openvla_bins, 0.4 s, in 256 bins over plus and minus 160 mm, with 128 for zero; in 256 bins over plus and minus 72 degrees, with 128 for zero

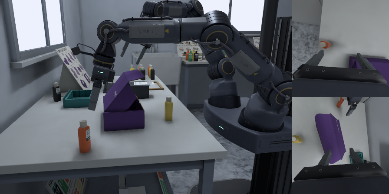R -64 -163 963, -43 90 -2, -90 -43 -13, 60. L -172 12 755, -28 94 21, -18 -26 95, 108. Base. Camera 353, 0 -96 -27

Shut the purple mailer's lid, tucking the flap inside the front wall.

128 139 111 148 123 136 138 128 128 127 128 128 128 251 128 128 128
